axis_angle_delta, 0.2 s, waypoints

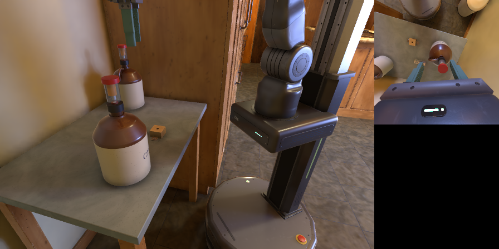R 543 -27 395, 0 0 -100, 33 94 0, 68. Camera 631 510 460, -34 -80 -50, -92 39 0

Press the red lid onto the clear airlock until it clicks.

done
